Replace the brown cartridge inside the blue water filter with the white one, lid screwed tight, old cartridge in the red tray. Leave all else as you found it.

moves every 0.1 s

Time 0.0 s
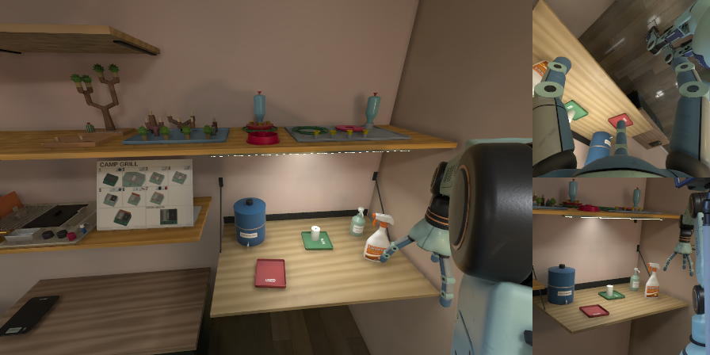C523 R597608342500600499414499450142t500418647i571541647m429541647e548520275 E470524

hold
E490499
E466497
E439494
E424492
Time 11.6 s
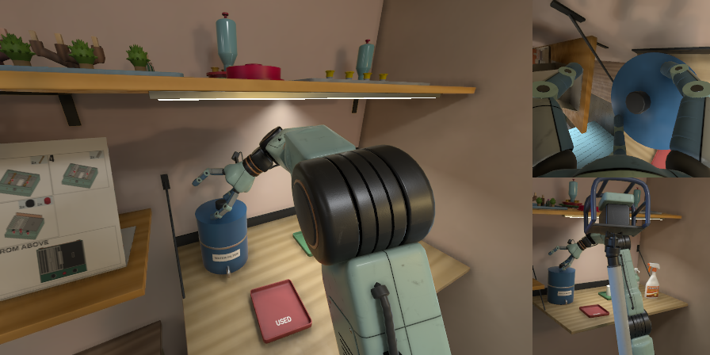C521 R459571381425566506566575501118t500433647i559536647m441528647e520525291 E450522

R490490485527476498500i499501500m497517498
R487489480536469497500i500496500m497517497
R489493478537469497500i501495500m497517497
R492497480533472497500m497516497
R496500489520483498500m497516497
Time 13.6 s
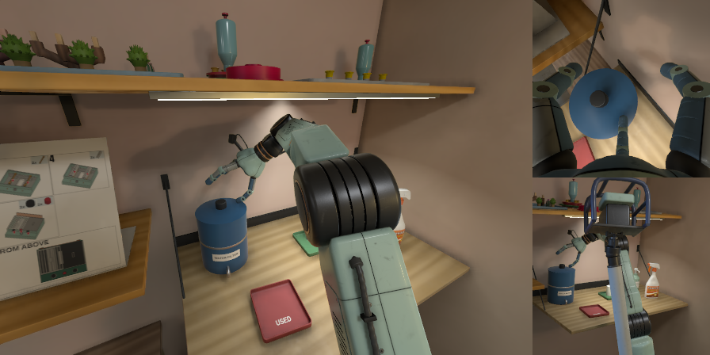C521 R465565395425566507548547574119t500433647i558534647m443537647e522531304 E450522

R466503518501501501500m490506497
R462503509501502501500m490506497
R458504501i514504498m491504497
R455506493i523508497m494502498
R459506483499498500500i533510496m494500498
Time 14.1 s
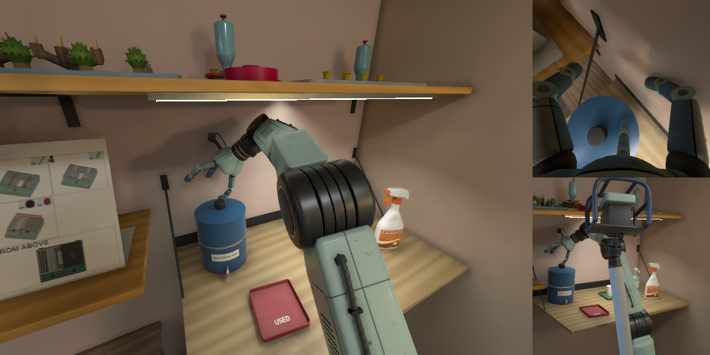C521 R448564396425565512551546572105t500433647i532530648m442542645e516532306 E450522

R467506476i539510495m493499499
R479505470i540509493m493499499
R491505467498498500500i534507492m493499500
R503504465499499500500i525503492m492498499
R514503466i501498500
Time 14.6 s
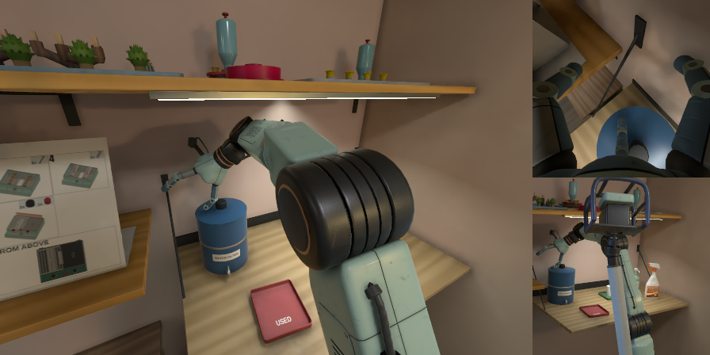C521 R441565379425565511552546572131t500433647i576540641m442534646e517525290 E450522

R524502473499500500500i486495505m491500499
R531502481i482495506m492502499
R536502490m493504499
R538502499500500500500i493498501
R536502511500501500500m494506499
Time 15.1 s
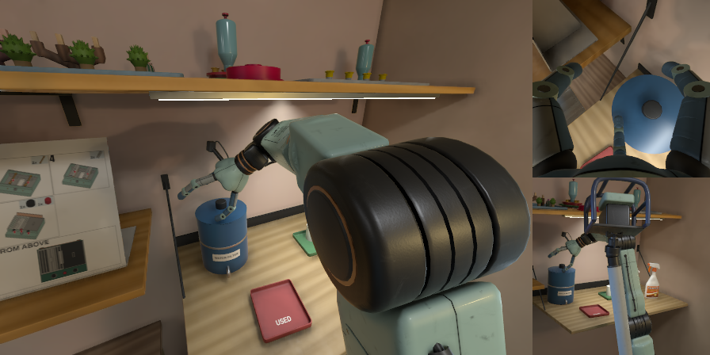C521 R458565371425565512552547571119t500433647i560534646m439528646e522520278 E450522

R532502520
R525502529m496509499
R517503535500501500500m497510499
R506503539m499510499
R496503540m498508499
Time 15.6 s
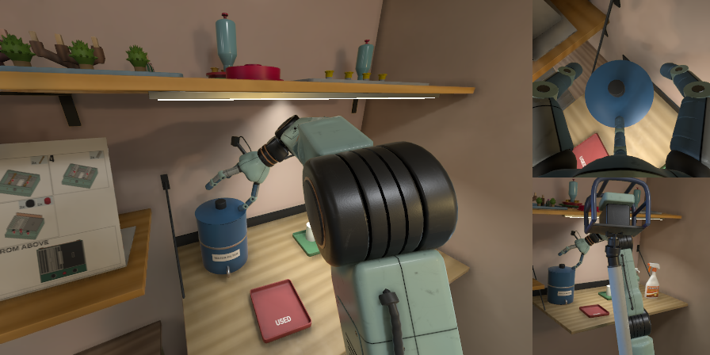C521 R469565386426566512554547570120t500433647i558534646m439533646e522524291 E450522

R485503537501501501500m498507499
R477503531m497507499
R470502523501501501500
R465502516
R461503507501501501500i507502500
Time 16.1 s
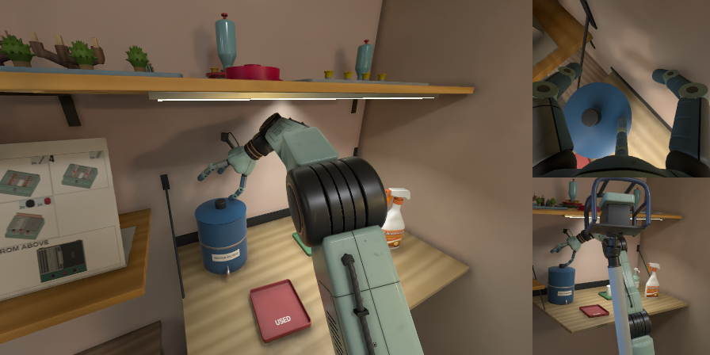C521 R457564400426566514555547570110t500433647i542530647m441537647e519532306 E450522

R457504499500501501500i518506499m497503499
R457506490i528505498m498501499
R461506482i537505497
R470505474499497500500i540504495m497500500
R481504469i540505493m496499500
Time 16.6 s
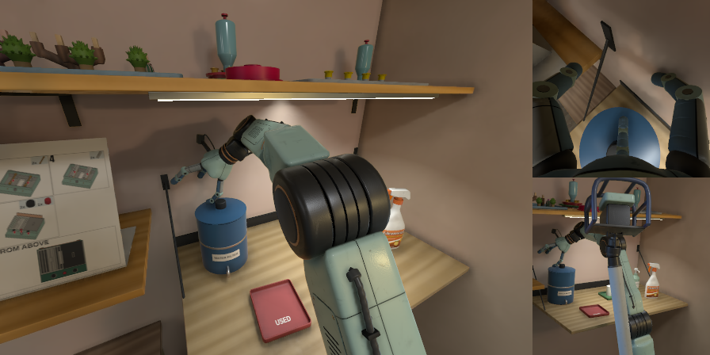C521 R443565392426565518557546568110t500433647i542533648m443538646e516528297 E450522

R495503466499498500500i532507492
R507503465i521504492m494499499
R519502468i495498501m493499499
R527501474500500500500i484496505m492501499
R534501484i482496506
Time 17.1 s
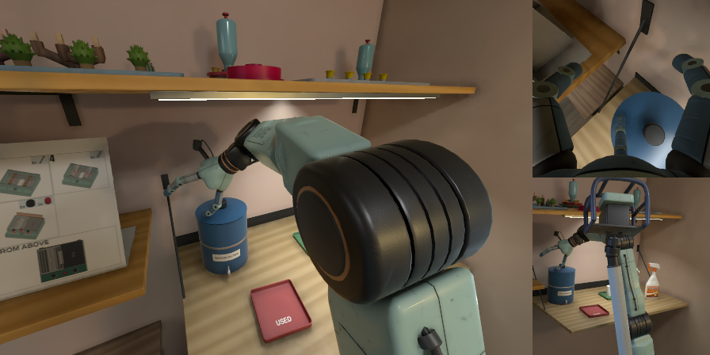C521 R448565373426565517557547568125t500432647i570536644m443530647e521520279 E450522

R536501493i489497503m493505499
R536501504499500499500
R535501514499501499500m494507498
R529502524i499500500m495507498
R523502531501501500500i499500500m496508498
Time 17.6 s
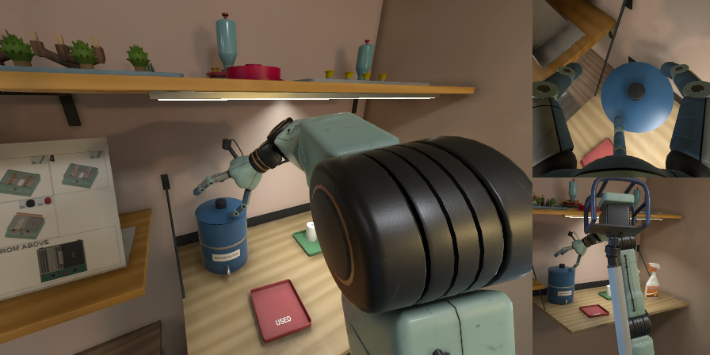C521 R465565375426566517558547566119t500433647i559534647m439529647e522520279 E450522

R513503537
R503503539m497508499
R492502539m498508499
R483502536500501501500
R475502529501502501500m497508500
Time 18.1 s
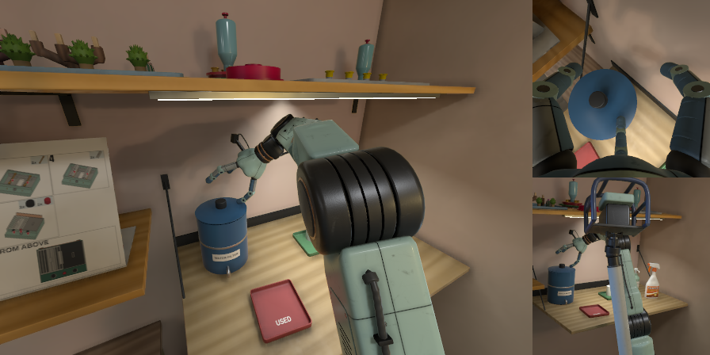C521 R468565393427566518559547566119t500433647i559534647m441533646e522527297 E450522

R469502522
R463502513501501501500
R459503505i511503499
R457505496500500501500i520507499m497503499
R458506488i531504498m497501499
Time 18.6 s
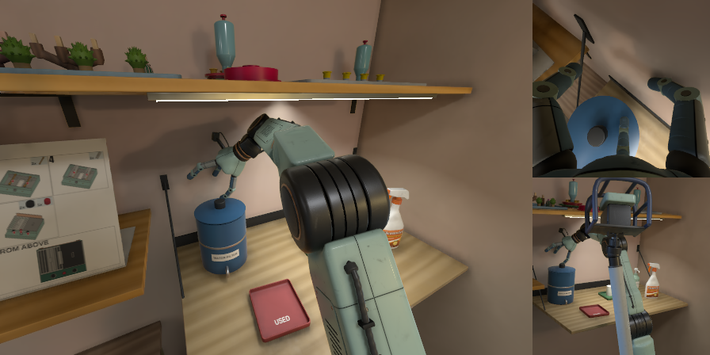C521 R450564399427565523562547564107t500433647i533534647m443540647e517529301 E450522

R462505479499498500500i537503497m495498499
R472505472i540503496m495500499
R486504468i538504494m495500499
R497503466500498500500i529504493m494500499
R510502467i513502495m492500499
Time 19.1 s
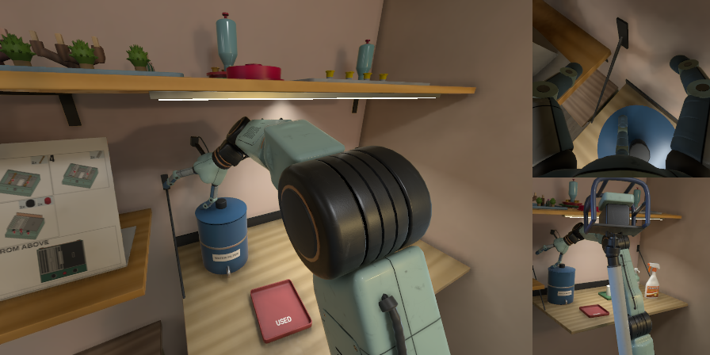C521 R441565382428565522562546564128t500433647i575537643m445535647e518523286 E450522

R520501470499500500500i489497503
R529501477i482496505m492503499
R534501485i484497504m492504498
R537501497500501500500i491498502m493506498
R536502507
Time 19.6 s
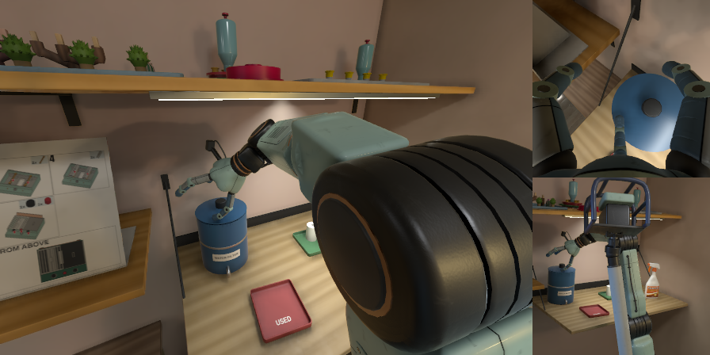C521 R455565371427565523562547563120t500432647i561535646m441530647e523519273 E450522

R533502517
R528502525500500499500m495508499
R519502527
R509502523m496509499
R503502514501501500500
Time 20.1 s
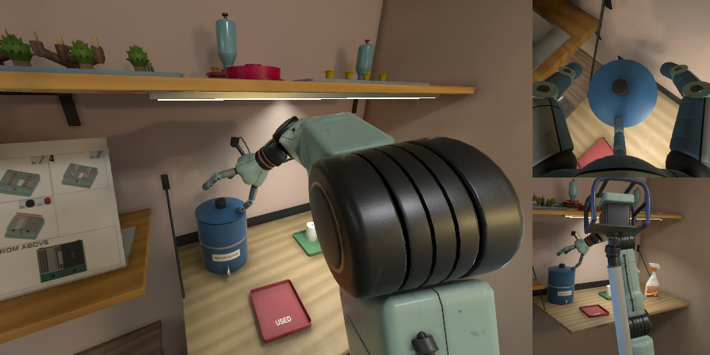C521 R470564382428566523563547562119t500433647i559534647m439530646e522521281 E450522

Rm497510499
hold
Rm498511499
Rm498511499
Rm498511499
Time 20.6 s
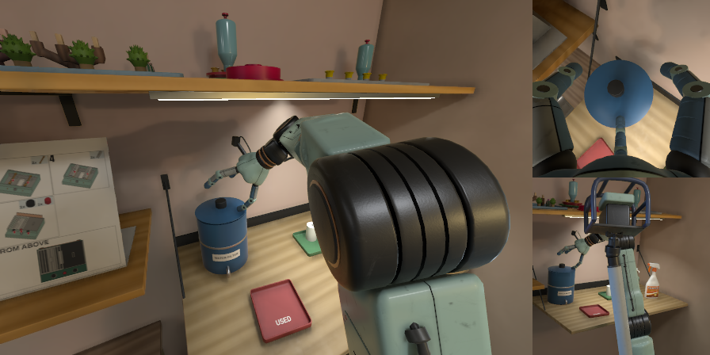C521 R470564383429566524564547561119t500433647i559534647m441533647e522521282 E450522

hold
hold
hold
R499500503t500503500i498499500m499504499
R497498500t500512500i490495500m508495500
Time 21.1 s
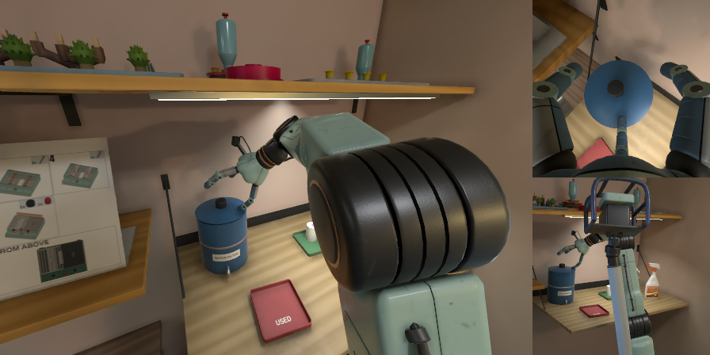C521 R470564383429566524564547561118t500433647i558533647m442536647e522521282 E450522

R491497487i490495500m509493500
R484496473t500508500i490494500m509492500
R475498471t500504500i490494500m509493500
R471500481498501501500t500503500i490494500m510493500
R480502500487511505500t500504500i490494500m510494500
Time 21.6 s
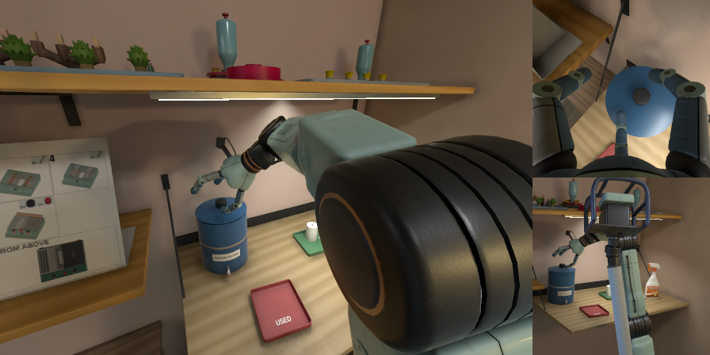C521 R460563373428565524564547561087t500446647i543525647m456526647e523519273 E450522

R492504515476521508500t500507500i490494500m510494500
R501509520471526510500t500508500i491495500m510494500
R503512518470527511500t500511500i495497500m504497500
R504513514472526510500t500512500i497498500m504498500
R504514512476523508500t500504499i493496498m507496498
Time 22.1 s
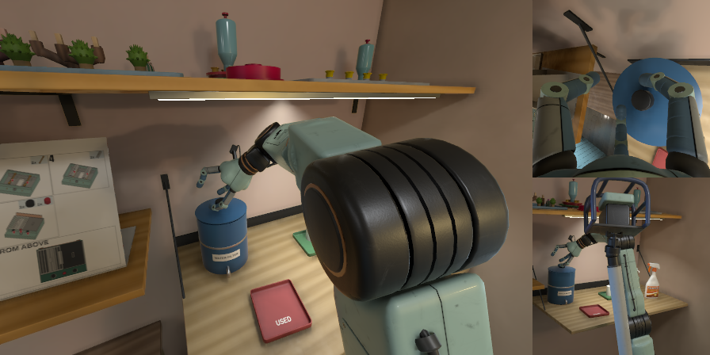C521 R459568380428565523568573504063t500457647i532519647m467519647e521521281 E450522

R504511506486513505500t500514496i480488493m521488493
R505506501t500507498i494496498m506497498
R505504498499501500500t500501501i506504502m494503502
R504504498i512508503m489507503
R504504499500500499500m492505502
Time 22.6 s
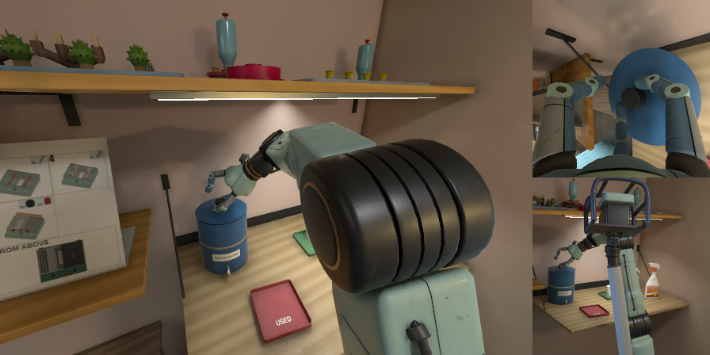C521 R461572382428566523562575479047t500467646i526515646m473515645e521521282 E450522

R504503499i503502501m497502501
Rt500499500
hold
hold
Ri500502500m500503500
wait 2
Rt500512500i489495500m510496500
hold
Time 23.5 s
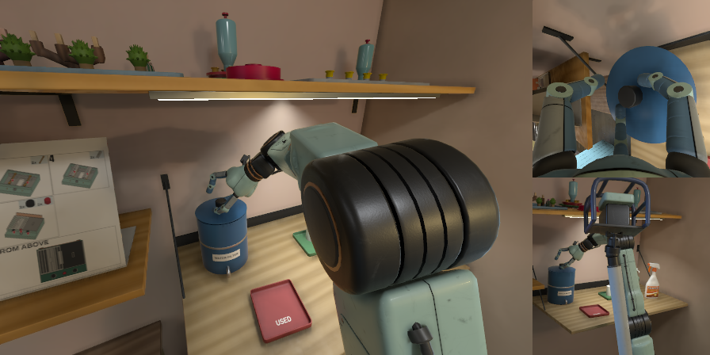C521 R462573382429566523563575479051t500467647i530516647m470516646e521521282 E450522

R500501500t500512500i489495500m511495500
Rt500512500i489494500m510494500
Rt500502499i495498498m504498499
Rt500509494i483491490m516492491
Rt500518488i470484479m529485480
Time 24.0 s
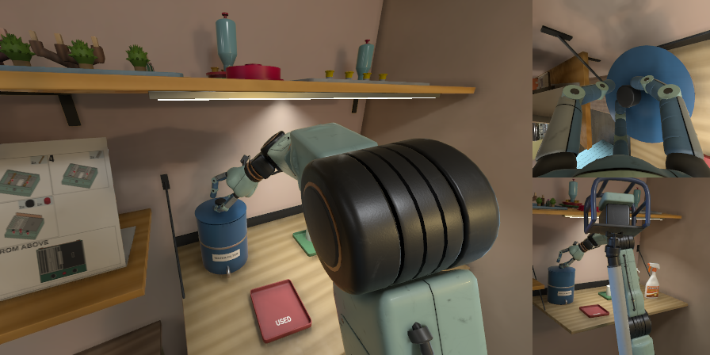C521 R462573382429566523563575479028t500482645i521510647m478511647e521521282 E450522

Rt500525484i462480470m537481471
Rt500517489i463484472m537484473
Rt500509495i466489476m535488476
R503500500t500507499i474493483m525493485
R502500500t500507498i473493482m526493483
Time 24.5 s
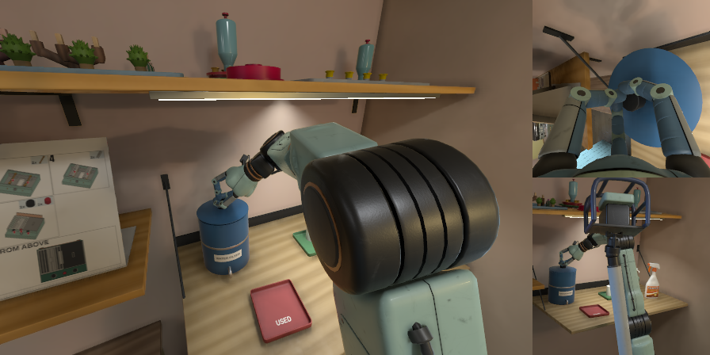C521 R462573382429566523563575480000t500500635i510498640m490498639e521521282 E450522

R501498500t500487511i503509507m497509507
R501496500i501508506m499508506
R501496500i502505505m498505505
Ri500504502m500504502
Ri499505501m501504501
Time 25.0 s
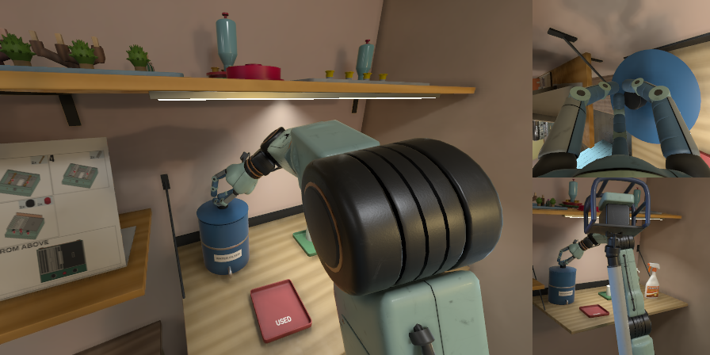C521 R462571382429566523563575479010t500487646i512503646m488503646e522521281 E450522

Rm501505501
Ri499506500m501506501
R500500500i499506501m501506501
Ri499507501m501506501
Rm501506501
Ri498506500
Rm502506500
Rt500492500i506510500m494510500
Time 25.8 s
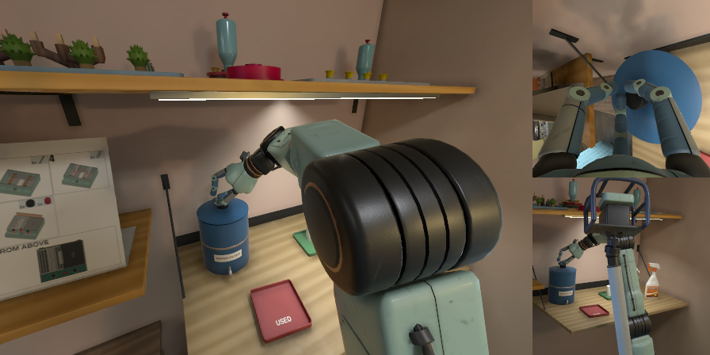C521 R462570382428566524563575480011t500487646i512506647m488506647e522521281 E450522

R501501500t500480500i519518499m481518499
Rt500471501i533526498m467526498
R502501500t500465500i544532494m455531494
R500500500t500465500i538521496m463520497
Ri519506500m481506500
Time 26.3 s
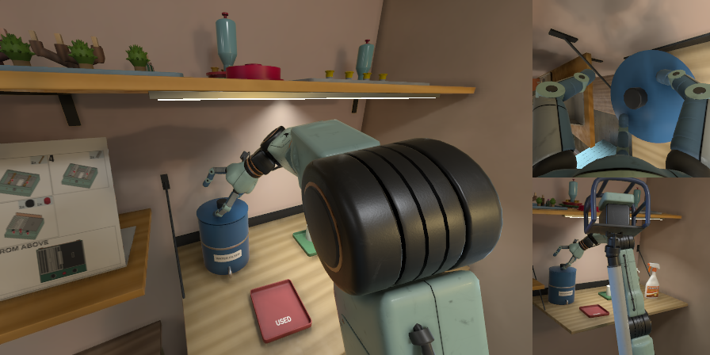C521 R462570382429566523563575479108t500445647i555537643m446536644e521521281 E450522

Ri504497503m494500502
Ri497495503m499498502
Rm500498502
Rm501498502
R499500500
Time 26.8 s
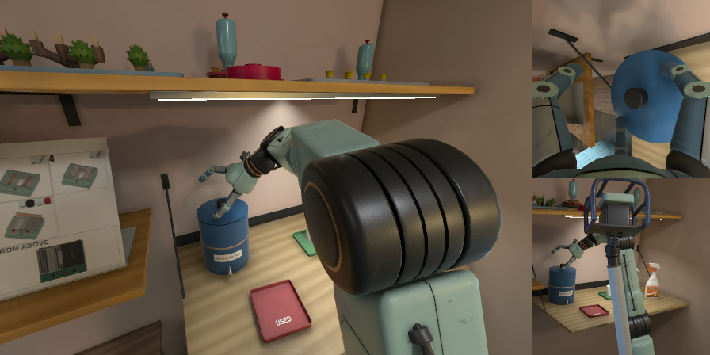C521 R462570382429566523563575479121t500433647i559534646m439534647e521521281 E450522

Rm502499501
R499500501m503500500
hold
hold
R500500500500500501500
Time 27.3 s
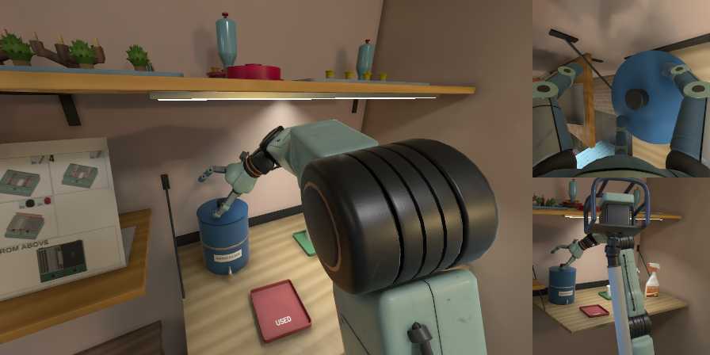C521 R462570382429566523563575479119t500433647i559534646m441533647e521521282 E450522

hold
hold
R499500500
Rm500501499
hold
hold
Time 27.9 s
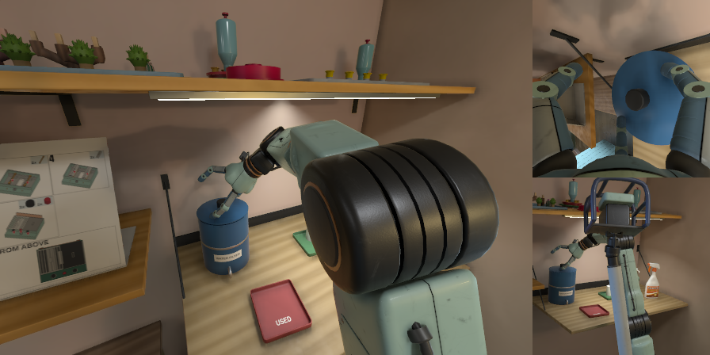C521 R462570382428566523562576479119t500433647i559534646m442534646e521521282 E450522

hold
R499501500
R499500500502499500500
R497497499506496498500m500500501
R494494497510491497500
R491492495515486495500
R489492493519483493500
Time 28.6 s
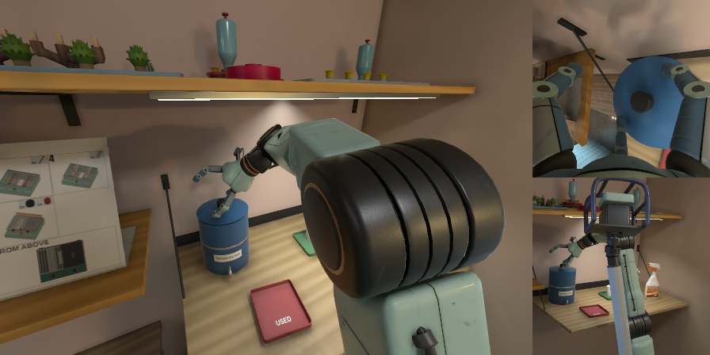C521 R459568380428565523567574498119t500433647i559534646m441534647e521521280 E450522

R488491489523480492500
R488492487524478492500m501500500
R489494486523479492500
R492497488520482493500
R495500490514486495500
